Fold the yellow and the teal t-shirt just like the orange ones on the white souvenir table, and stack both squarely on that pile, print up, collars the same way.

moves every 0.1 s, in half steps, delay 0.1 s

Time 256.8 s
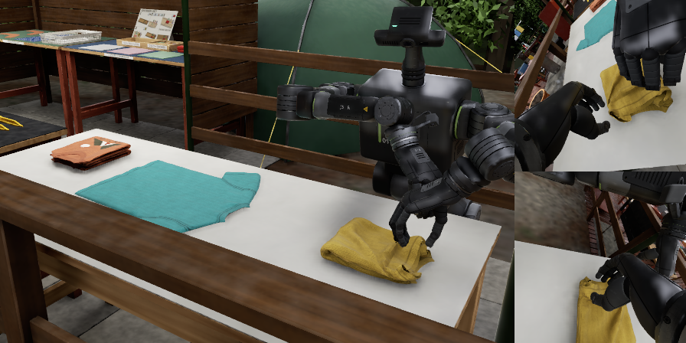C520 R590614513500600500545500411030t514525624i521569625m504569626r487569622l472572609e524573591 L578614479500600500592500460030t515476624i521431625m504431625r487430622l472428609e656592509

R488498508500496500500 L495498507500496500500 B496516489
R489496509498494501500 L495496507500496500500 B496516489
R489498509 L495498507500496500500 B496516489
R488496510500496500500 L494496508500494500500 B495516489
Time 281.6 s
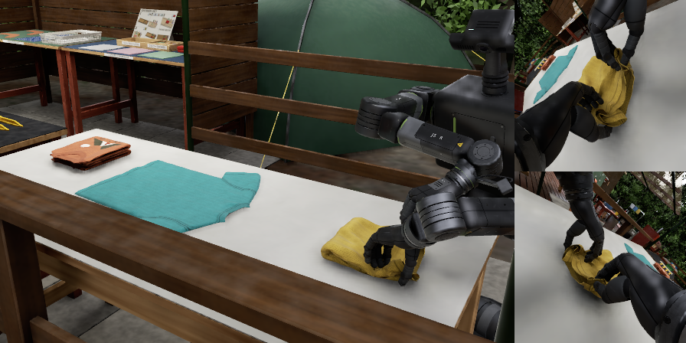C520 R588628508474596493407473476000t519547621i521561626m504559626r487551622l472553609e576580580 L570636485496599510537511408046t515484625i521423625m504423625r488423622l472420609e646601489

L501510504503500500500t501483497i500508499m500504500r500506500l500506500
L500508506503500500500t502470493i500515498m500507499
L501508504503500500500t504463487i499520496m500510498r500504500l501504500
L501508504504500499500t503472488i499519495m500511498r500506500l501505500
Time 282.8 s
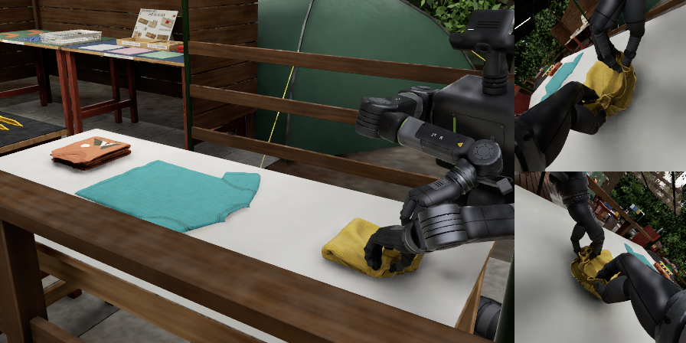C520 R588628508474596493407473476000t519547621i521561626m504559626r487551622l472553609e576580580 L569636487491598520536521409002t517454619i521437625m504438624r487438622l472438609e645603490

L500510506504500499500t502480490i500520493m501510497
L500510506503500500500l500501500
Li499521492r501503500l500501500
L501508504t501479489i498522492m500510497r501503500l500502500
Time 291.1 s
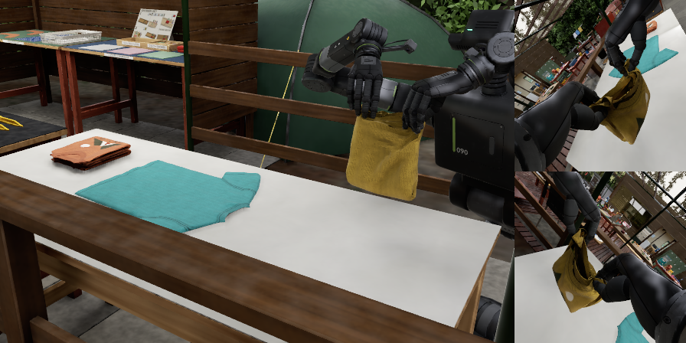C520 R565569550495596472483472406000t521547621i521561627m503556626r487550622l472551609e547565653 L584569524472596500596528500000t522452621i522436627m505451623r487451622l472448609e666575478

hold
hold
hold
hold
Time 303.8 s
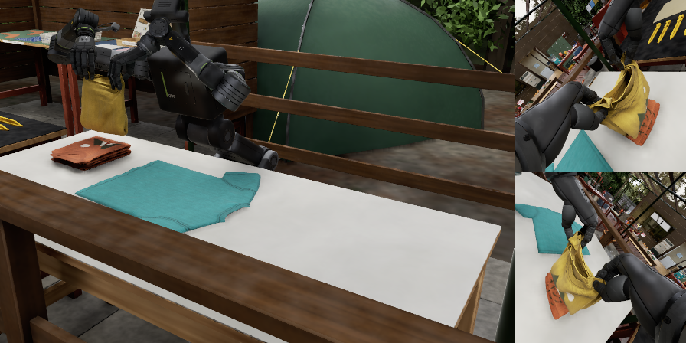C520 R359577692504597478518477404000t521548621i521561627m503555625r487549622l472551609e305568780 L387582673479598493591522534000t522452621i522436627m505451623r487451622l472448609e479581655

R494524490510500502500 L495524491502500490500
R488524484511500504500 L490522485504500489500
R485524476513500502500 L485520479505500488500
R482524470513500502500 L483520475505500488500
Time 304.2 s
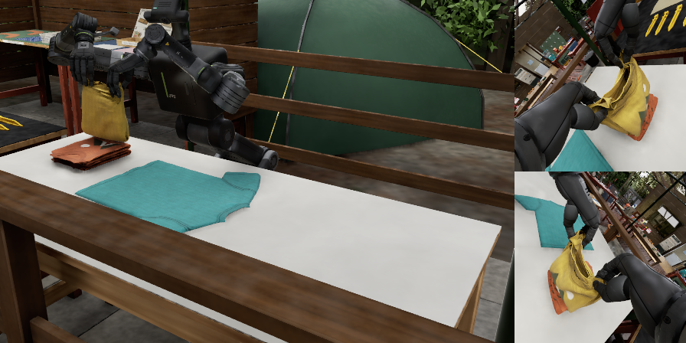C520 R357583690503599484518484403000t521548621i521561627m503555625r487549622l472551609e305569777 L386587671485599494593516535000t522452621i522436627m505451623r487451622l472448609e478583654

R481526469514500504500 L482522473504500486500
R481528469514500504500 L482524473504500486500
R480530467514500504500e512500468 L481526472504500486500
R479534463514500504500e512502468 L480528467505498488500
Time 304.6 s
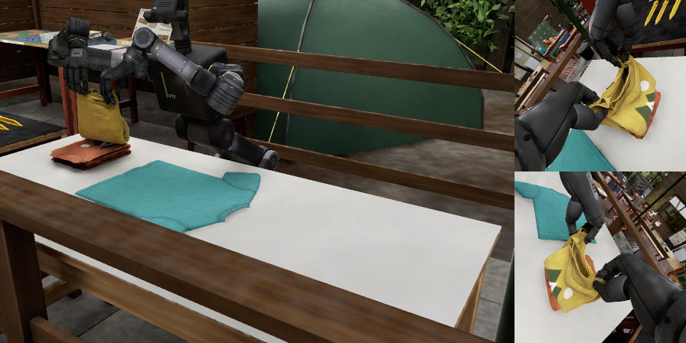C520 R353588684501600494519494402000t521548621i521561627m503555625r487549622l472551609e307570771 L382592666495600498594506535000t522452621i522436627m505451623r487451622l472448609e473583654

R477534461514500504500 L478530466505498488500
R476536460515500503500 L478532466505500485500
R476538460515500503500 L477532467505500485500
R476538463514500504500 L478532469504500486500
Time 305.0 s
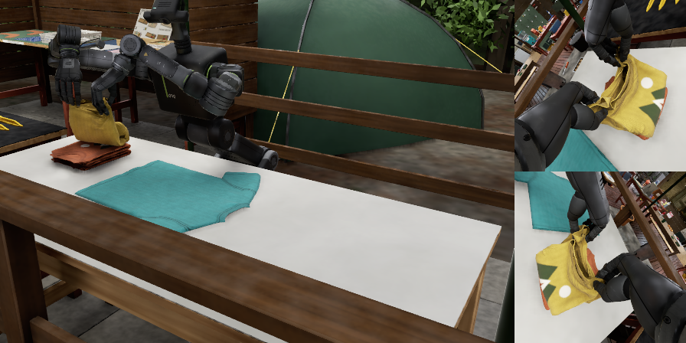C520 R349596676499600505519505402000t521548621i521561627m503555625r487549622l472551609e310571764 L378599659505600502593495535000t522452621i522436627m505451623r487451622l472448609e468585655

R478538466514500504500 L479534470504500486500
R478538466514500504500 L481534472504500486500
R480538467514502504500 L481534472504500486500
R481536469512502505500 L482532473504500489500e470498505
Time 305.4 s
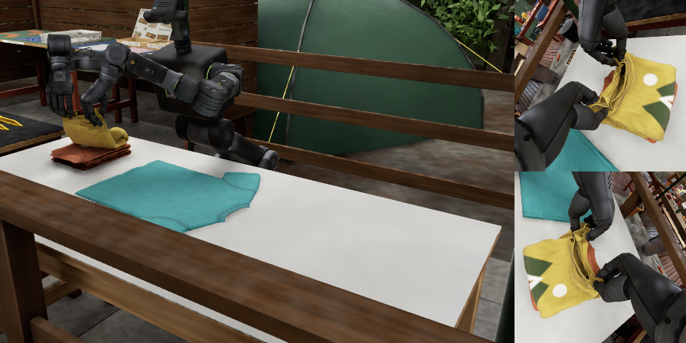C520 R344604669498599516519516403000t521548621i522561627m503555625r487549622l472551609e314573756 L374606653515599506592484535000t522452621i522436627m505451623r487451622l472448609e461586656

R485532473511500504500 L485528476504500489500
R486530478511500504500 L487526479504500489500
R487526482510500502500 L491522484502500490500
R488524484508500503500 L491522487502500493500
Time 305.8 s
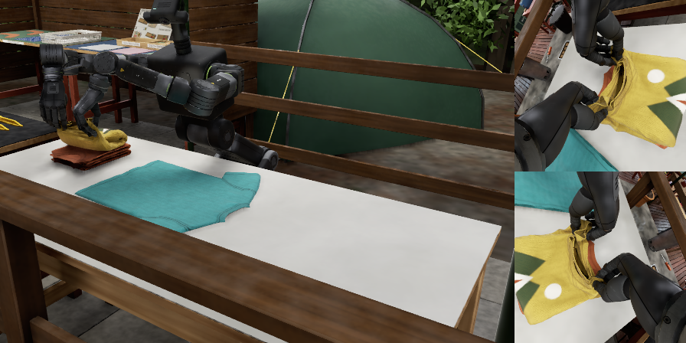C520 R340611663496597524518525405000t521548621i522561627m503555625r487549622l472551609e319575748 L370612648523597509591475534000t522452621i522436627m505451623r487451622l472448609e455585657

R490522485507500502500 L492520488502500493500
R491520487507500502500 L492518488502500493500
R491518489507500502500e520500480 L494516490502500493500
R493516492505500503500 L495514491500500494500
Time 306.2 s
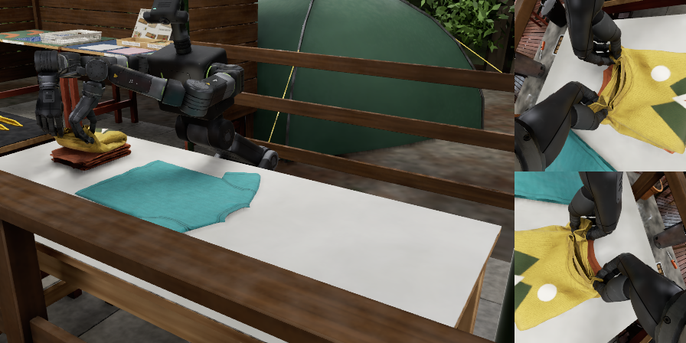C520 R338616660495595530518530406000t521548621i522561627m503555625r487549622l472551609e323577743 L368617645528595511589470533000t522452621i522436627m505451623r487451622l472448609e450586658

R495512494504500502500 L496512493500500494500
R496510495504500502500 L499508496
R496506498 L500504497
hold
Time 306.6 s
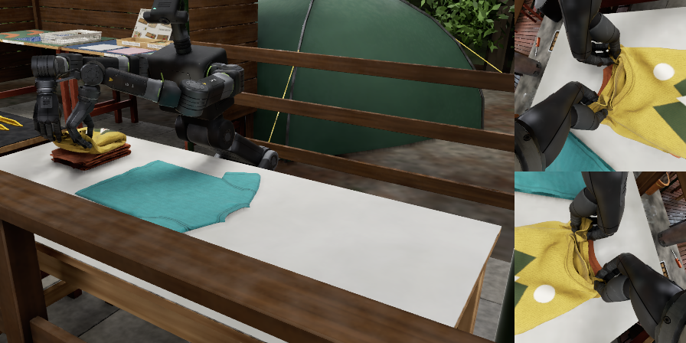C520 R337620658494594533518534408000t521548621i522561627m503555625r487549622l472551609e325577740 L367620643532594512588466533000t522452621i522436627m505451623r487451622l472448609e447587659

L503498500
hold
hold
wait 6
R508482512494502500500 L508482509498498504500
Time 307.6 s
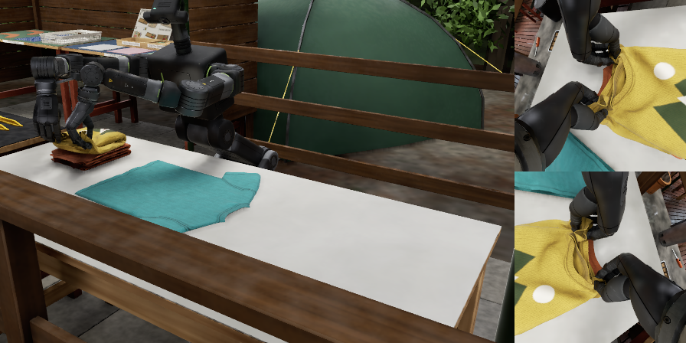C520 R337620658494594534518534408000t521548621i522561627m503555625r487549622l472551609e326577740 L367620643532594512588466533000t522452621i522436627m505451623r487451622l472448609e447587659

R515464521489502499500 L513466515497498508500
R521452530485500497500 L518452521495500512500
R523450533483500496500 L518450524495500515500
R524448534483500496500 L519448526495500515500
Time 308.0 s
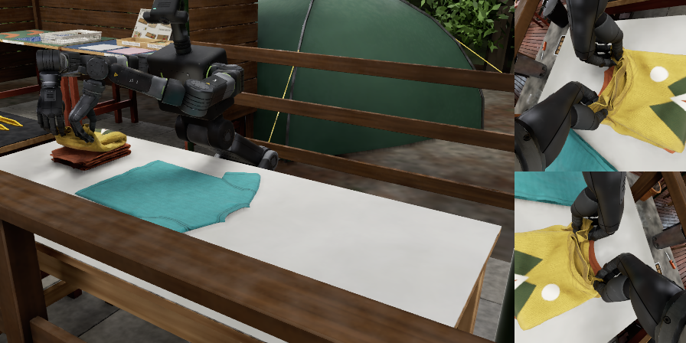C520 R340613662495597525518526405000t521548621i522561627m503555625r487549622l472551609e320575747 L369613646525596509590474534000t522452621i522436627m505451623r487451622l472448609e453586657

R526444536483502496500 L521446527493500517500
R526442539483500496500 L523444530493500517500
R525440542482500497500i498472488e475482545 L524442534494500518500e540486494
R528434545480500496500e477476547 L527438537494500518500
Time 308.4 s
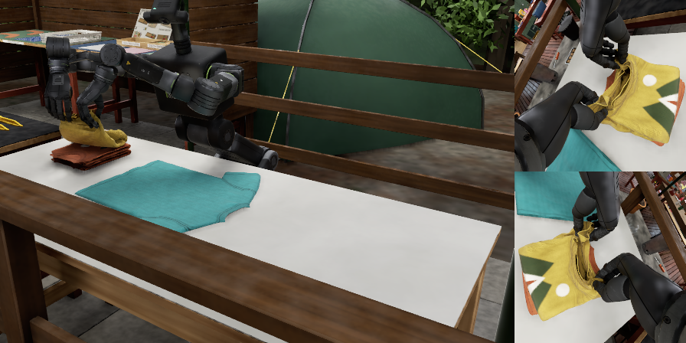C520 R345602668497599513518513403000t521548621i521561627m503555625r487549622l472551609e314572756 L373603652513599505593486535000t522452621i522436627m505451623r487451622l472448609e461584656

R529430549480500496500t500527484 L531434542494500518500
R530432550480500496500 L532434546493500519500
R530432550480500496500l500499500 L533434548493500519500
R532438552480500496500m501490495 L535442549493500517500
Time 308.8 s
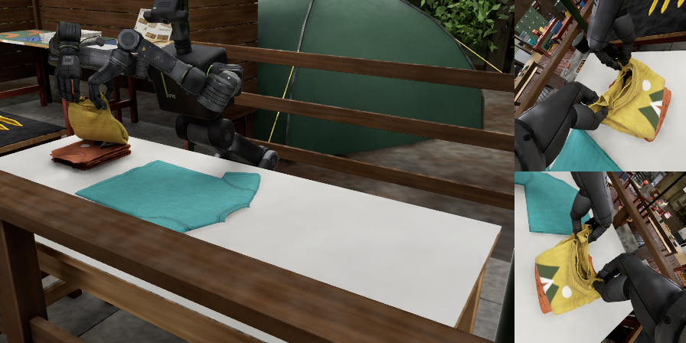C520 R350590676499600501518501402000t520548621i520561627m503554625r487549622l472551609e311569763 L378591659501600500594499535000t522452621i522436627m505451623r487451622l472448609e467581655

R531448555482500494500 L536450551493500517500
R534456558483500496500t500527484 L536458554493500517500
R534462558483500496500 L536464554495500515500
R534468555485500497500e490492540 L536472551496500514500e531490502
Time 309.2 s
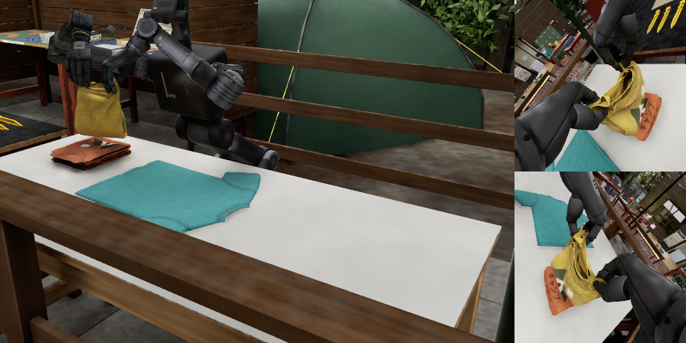C520 R357580687502599488517487402000t520548621i520561627m503554625r487549622l472550609e308567772 L385582669489599495593512535000t522452621i522436628m505451623r487451622l472448609e474579655

R532474552487500498500e490490540 L533476548495500512500
R528484545490500498500 L528486542497500508500
R523498539495500497500 L523496536498500507500
R518506530496498498500 L521506530500500506500
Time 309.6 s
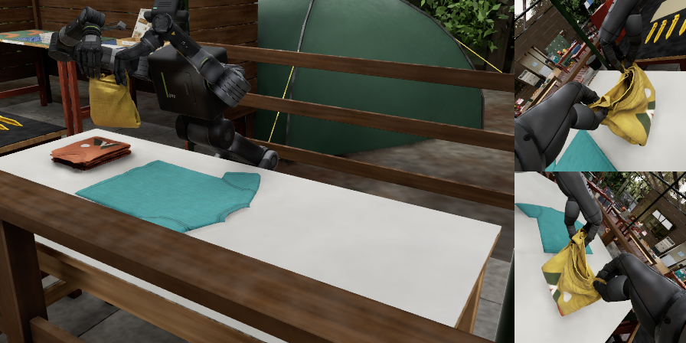C520 R363576696503598479517478404000t520548621i520561627m503554625r487549622l472550609e306565780 L391578678481598492592520535000t522452621i522436628m505451623r487451622l472448609e479577655

R518514527496498498500 L518514527
R514518522 L515518524500500503500
R511518519 L511518519
R506518510 L506518510
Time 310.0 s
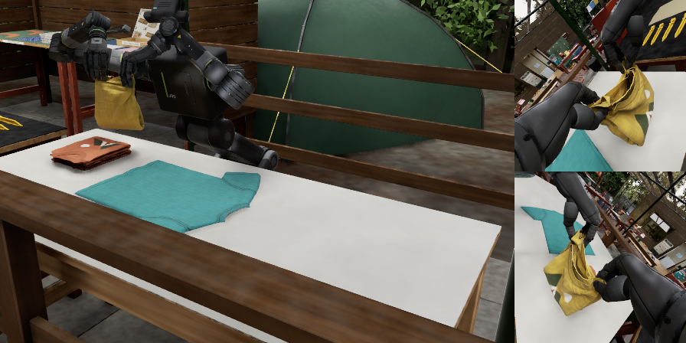C520 R366580701505597476517476405000t520548621i520561627m503554625r487549622l472550609e305567784 L394582683478597492591523535000t522452621i522436628m505451623r487451622l472448609e482579655

R504518505 L503518503
R500518500 L500518500
R499516498 L500516500
R497516497501500502500 L499516498500500497500
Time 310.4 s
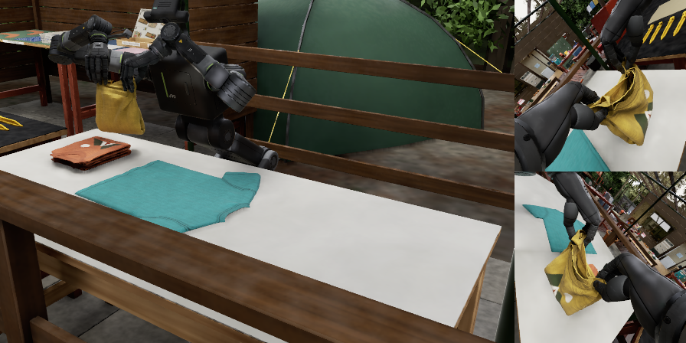C520 R367583701505597477517476404000t520548621i520561627m503554625r487549622l472550609e304569785 L394585683478597492591523535000t522452621i522436628m505451623r487451622l472448609e484581655

R499516496503500500500 L498516494
R496516493504500502500 L495516491502500496500
R495514491 L495514491502500496500
hold
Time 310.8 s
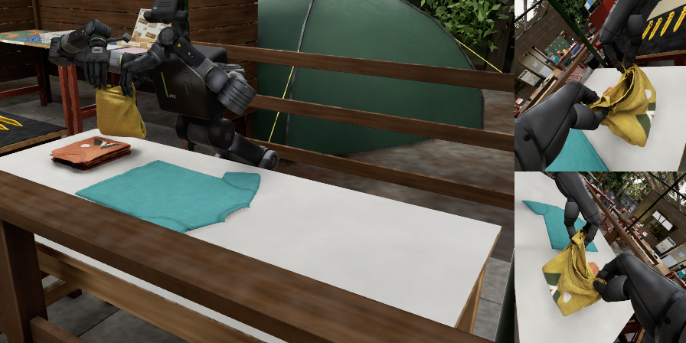C520 R366587700504598479518478404000t520548621i520561627m503554625r487549622l472550609e304570784 L393589682480598493591521535000t522452621i522436628m505451623r487451622l472448609e484583655

L500500500
R501498502 L501498502
R501498502
hold
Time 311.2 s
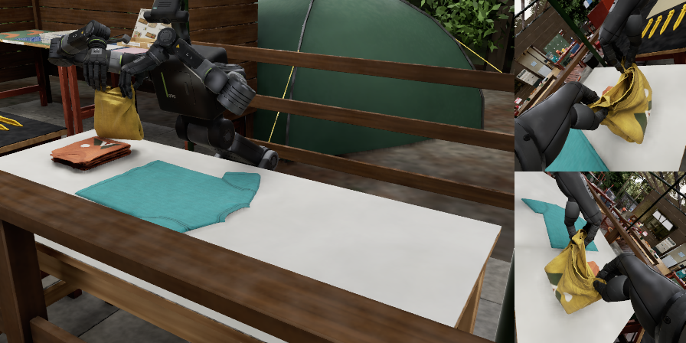C520 R365588699504598479518478404000t520548621i520561627m503554625r487549622l472550609e304571784 L393590682481598493592520535000t522452621i522436628m505451623r487451622l472448609e483584655

hold
hold
hold
R503498500
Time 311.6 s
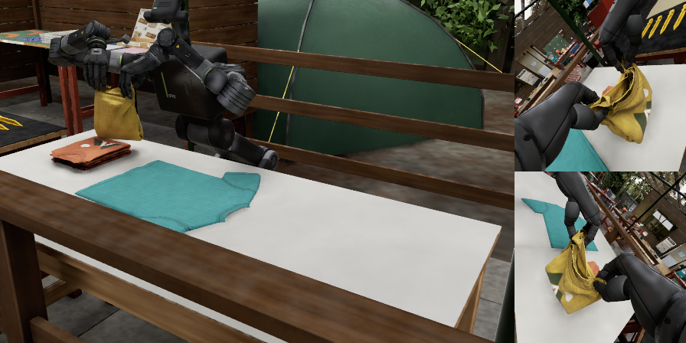C520 R365588699504598479518478404000t520548621i520561627m503554625r487549622l472550609e304571784 L393590681481598493592520535000t522452621i522436628m505451623r487451622l472448609e483584655

hold
hold
hold
R500496503502500499500
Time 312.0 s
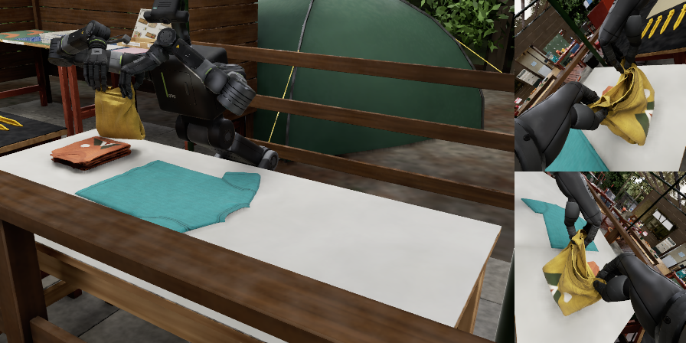C520 R366588699504598479518478404000t520548621i520561627m503554625r487549622l472550609e304571783 L393590681481598493592520535000t522452621i522436628m505451623r487451622l472448609e483584655

hold
R496500495503500500500 L496498495
R491504484504500502500 L490502485502500496500
R488508476507500502500 L485504479502500493500
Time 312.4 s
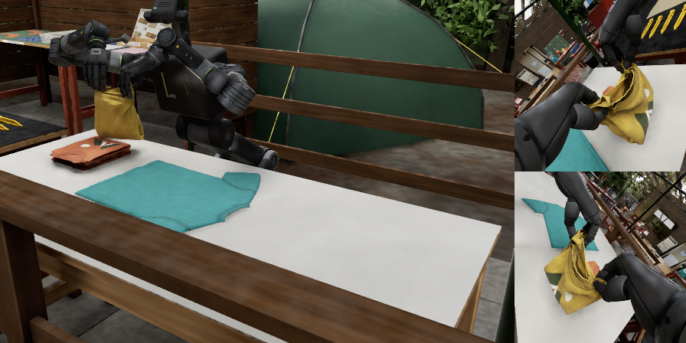C520 R365588698504598481518480404000t520548621i520561627m503554625r487549622l472550609e304571782 L392590680482598493592519535000t522452621i522436628m505451623r487451622l472448609e483584655

R486510475508500503500 L483506478502500493500
R485512476510500502500 L482508476502500493500
R483512475508500501500 L483510475502500493500
R484514472510500502500e506498479 L482512473503500492500
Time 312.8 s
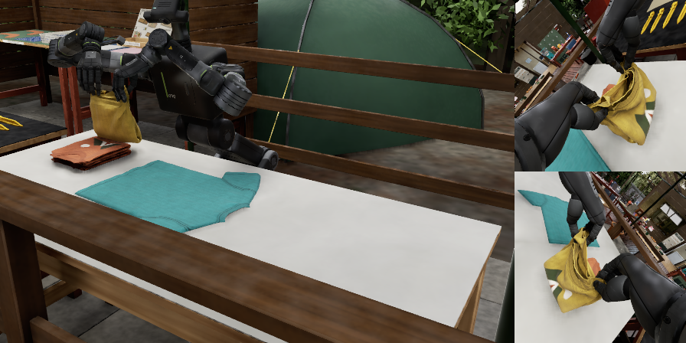C520 R361591693503599487518487402000t520548621i520561627m503554625r487549622l472550609e305572778 L388592675487599495593513535000t522452621i522436628m505451623r487451622l472448609e479585654

R484516472510500502500 L482514473503500492500
R482518470510500502500 L481516472502500490500
R481522469510500502500 L479518470502500490500e486500499
R481526469511500504500 L479522470502500490500
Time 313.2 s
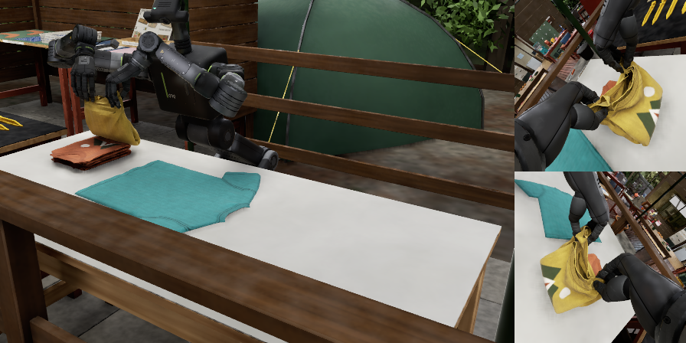C520 R358595687502600494518493402000t520548621i520561627m503554625r487549622l472550609e306572774 L385596670493600497593507535000t522452621i522436628m505451623r487451622l472448609e477586654

R481530469511500504500 L481528469504500489500
R481534469511500504500 L478534469504500489500
R480536467511500504500 L478538469504500489500
R480538467513500502500 L479536470504500489500
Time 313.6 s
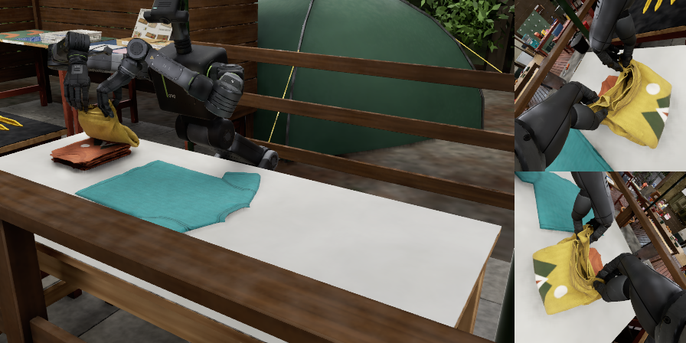C520 R354602681500600502518502402000t520548621i520561627m503554625r487549622l472550609e308573768 L381602663501600500594499535000t522452621i522436628m505451623r487451622l472448609e473586654

R481536469513502502500 L479536470504500489500
R482532470513502502500 L479532470505500488500
R482530470511500504500 L481530472505500488500
R482530470511500504500 L482528473504498489500
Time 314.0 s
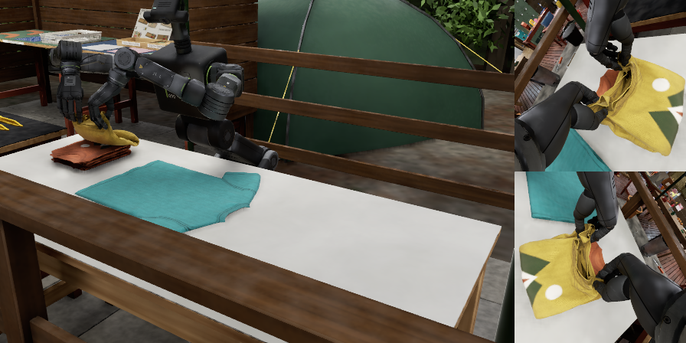C520 R349609675499599511518511402000t520548621i520561627m503554625r487549622l472550609e310576762 L376609657510599504593489535000t522452621i522436628m505451623r487451622l472448609e467589655

R484530472514500504500 L483530475504498489500
R485528473513500502500 L483526475504500489500
R486524475511500504500e521500469 L483524478504500489500
R485520476511500504500 L485520479504500489500
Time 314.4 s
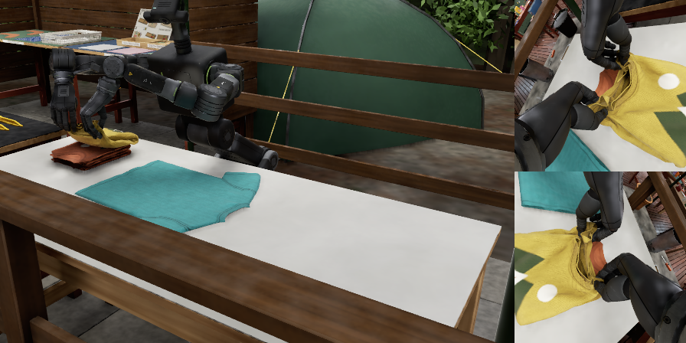C520 R346616669497598520518520404000t520548621i520561627m503554625r487549622l472550609e314577755 L373616651518598507592481534000t522452621i522436628m505451623r487451622l472448609e461589655

R486516478510500502500 L485518479502500490500
R487516479508500501500 L486514478503500492500
R487514479507500502500 L487512479502500493500
R487512479508500503500 L487510482502500493500
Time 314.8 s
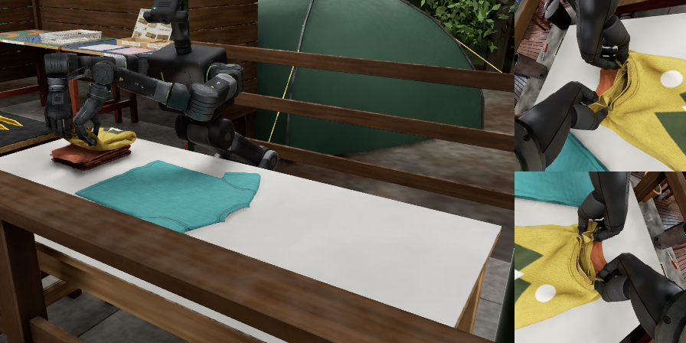C520 R342620664496596528518528406000t520548621i520561627m503554625r487549622l472550609e319578748 L369620647525596510590473534000t522452621i522436628m505451623r487451622l472448609e454589657

R490510482 L490510482502500493500
R490508485505500503500 L491508484502500493500
R488508486505500503500 L491506487500500494500
R491506487507500502500 L491504487499500496500
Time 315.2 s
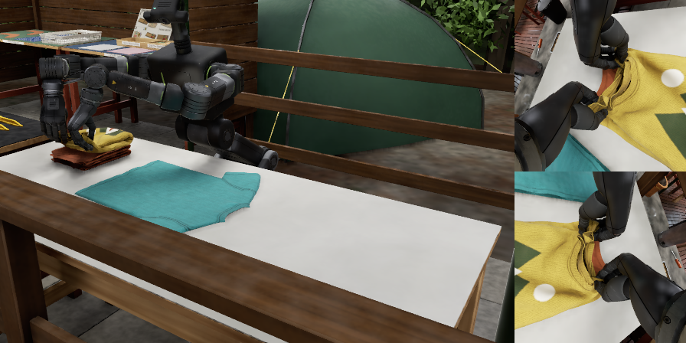C520 R340622660494595531517532407000t520548621i520561627m503554625r487549622l472550609e322578744 L367622643529595511589468533000t522452621i522436628m505451623r487451622l472448609e450589658

R492504488 L492504488500500497500
R496502493 L495502491500500497500
hold
hold
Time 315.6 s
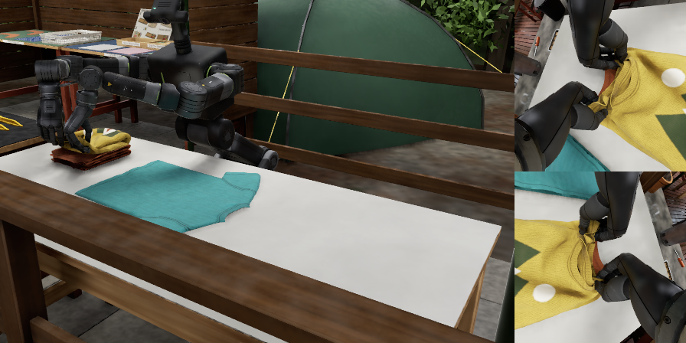C520 R339623658494594534517534408000t520548621i520561627m503554625r487549622l472550609e325579741 L366623641532594512588466533000t522452621i522436628m505451623r487451622l472448609e446588660

hold
hold
R497500497501500502500 L500500500
R495502494 L497504497502500499500
R495504491503500500500 L496506495500500497500
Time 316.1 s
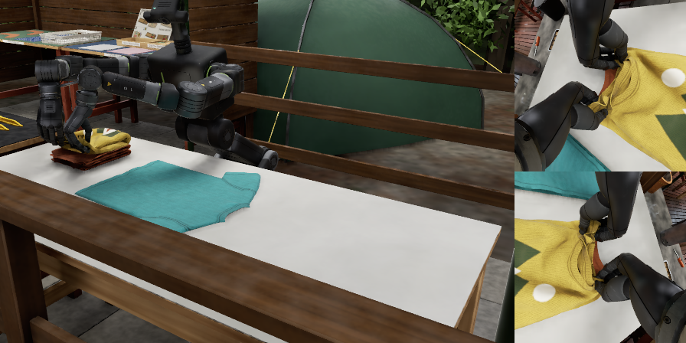C520 R339623658494594534517534408000t520548621i520561627m503554625r487549622l472550609e325579740 L366623641532594512588466533000t522452621i522436628m505451623r487451622l472448609e446588660

R493506492503500500500 L498506494502500496500
R495506491504500502500 L496504493
R495506491 L496506493500500497500
R493504492 L495506494
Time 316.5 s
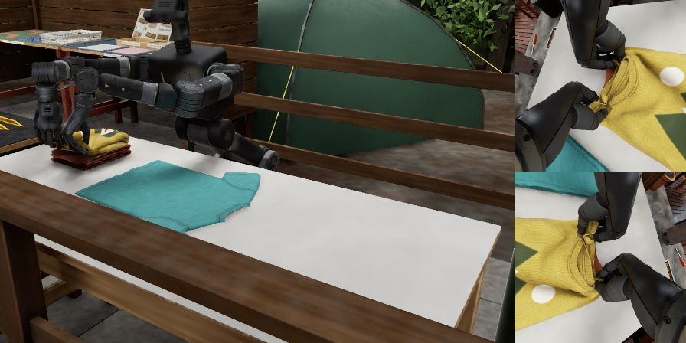C520 R337624656494593536517536408000t520548621i520561627m503554625r487549622l472550609e328579737 L365624640534593513587464532000t522452621i522436628m505451623r487451622l472448609e443588661

R495504494501498502500 L498506494500500497500
R496502495
hold
L501504502
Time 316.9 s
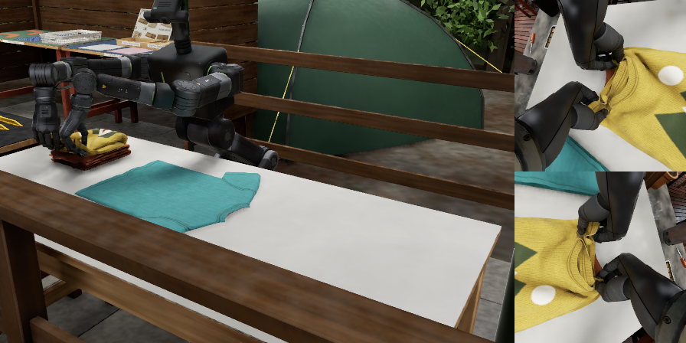C520 R336625654493593537517538409000t520548621i520561627m503554625r487549622l472550609e331580735 L364625639535593513587463532000t522452621i522436628m505451623r487451622l472448609e441588662

L501504502
R500500503
R501498502
hold
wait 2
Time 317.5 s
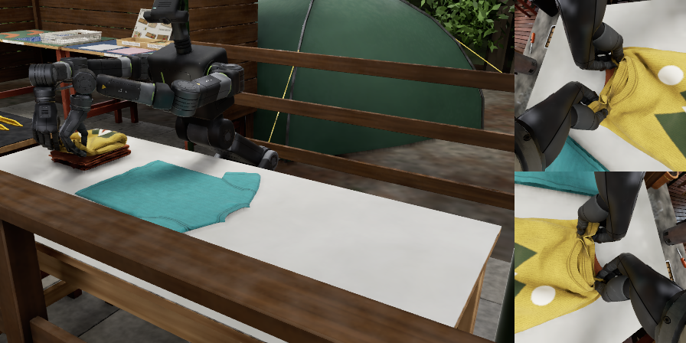C520 R336625654493593537517538409000t520548621i520561627m503554625r487549622l472550609e331580735 L364625638535593513587463532000t522452621i522436628m505451623r487451622l472448609e441588662

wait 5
R500500503t500526485i499473489 Lt498475485i498529488m500504498
R500502503t498513493i500481493m502495497r500504500l500504500 L503504500t496487493i499521492m500499499r500496500l500496500
Rt496495501i500493497m502502499r500508500l500507500 L501506502t494505501i499510497m499492502r500492500l500493500
R501502502t494486503i499499498m501506500l500510500 Lt493514504i499504498m499489503l500492500
R501502502499500498500t493485503i499500498r500509500l500507500 L501506502498500501500t493515504i499504498m499490503r500492500
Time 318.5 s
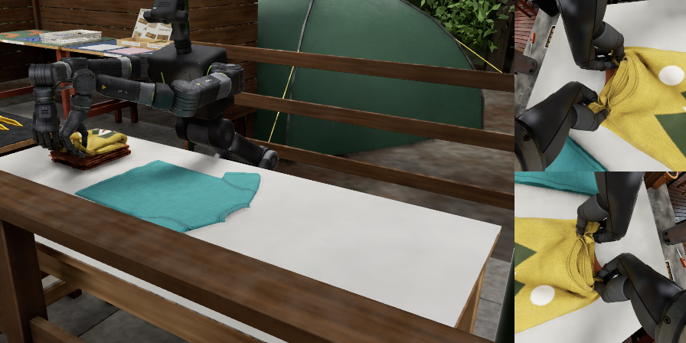C520 R336625654493593537517537409000t520545622i521560627m504557625r487554622l472555609e331580735 L364625638535593513587463532000t520455622i522437627m504446623r487446622l472444609e441588662

R500500500t494488503i500499499r500504500l500505500 Lt494512502i500503498l500496500
R502498499496502498500t496489501i500504499m500504500r500506500l500506500 L500500500498498504500t497510500i500498499m500496500r500494500l500494500
R503496497t498492501i500504500m500502500l500504500 L496498498498500504500t500502500i500498500m500499500r500498500l500496500
R502496496494500500500t499492500i500506501m500504500r500505500l500505500 L493496498497500505500t501502500i500495501m500495500r500495500l500494500
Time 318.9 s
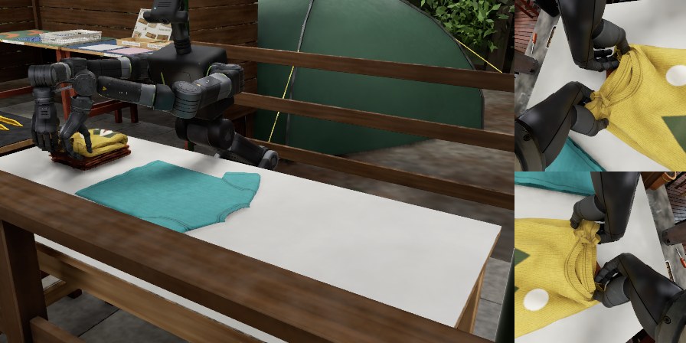C520 R336626653494593535517536408017t513529625i521560625m504562625r487561622l472563609e331580735 L363626638533594513587465533016t513471625i521440624m504439625r487438622l472437609e442589661

R500496494494500500500t501500500i500503501 L492496499497500505500i500495501m501494500
R499498493494500500500t502501500i500504501m500504500r500504500l500504500 L493496498498500504500t501502500i500493501r500496500l500496500
R500498494494500500500t502502499i500504500 L495498497498500504500i500493500m500498500
R500498497i500505500 L496498498i500493501
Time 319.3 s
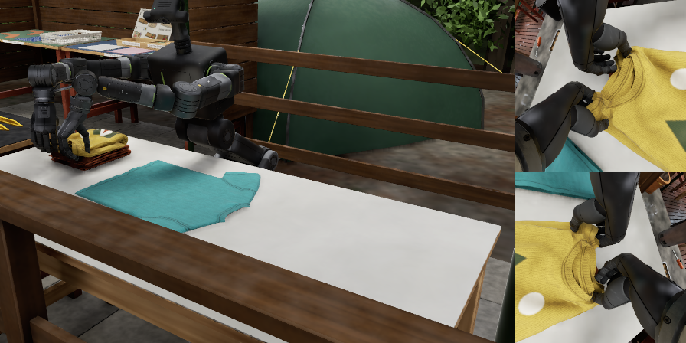C520 R336626651494595532517533407023t514527625i521564625m504566625r487566622l472568609e330580735 L362626637530595511588468534022t515471625i521436625m505433625r487434622l472432609e442589661

hold
hold
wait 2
R500498500497500500500i500503501m500501500r500501500l501501500 L499498498500500503500
R497496497496500498500 L496498495498500504500
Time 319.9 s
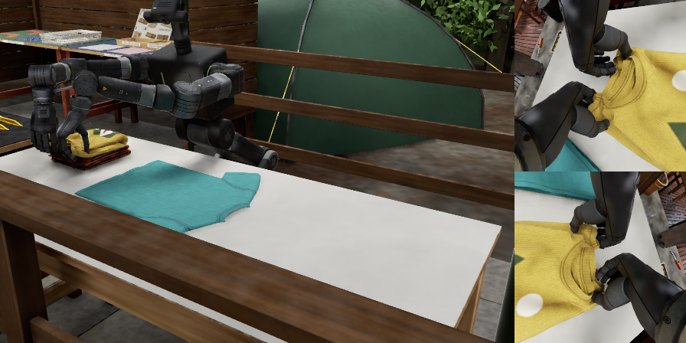C520 R336625651494595531517531407025t515527624i521567625m504567625r487567622l472569609e330580736 L361626637529595511589469534024t515472625i521433625m504433625r487434622l472431609e442589661

R495496494493500498500l500501500 L496496493498500507500
R495496494493500498500 L496494493498500507500
R495496494493500498500i500499500 L495494491498500507500i500499500
R495494494492500499500i500498500 L495494491497500508500
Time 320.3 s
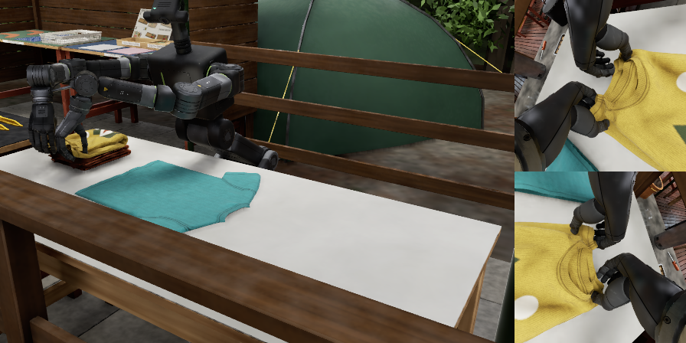C520 R335625649495596527517528405027t515527624i521570626m504568626r487568622l472570609e329581736 L360625635525596510590473534025t515472625i521431626m504433625r487434622l472431609e442589661

R493494495492500499500 L495494491497500508500i500503500
R495494494490500498500 L495494491497500508500
R493494492490500498500 L495494491497500508500
R492494491489500499500 L495494488495500510500
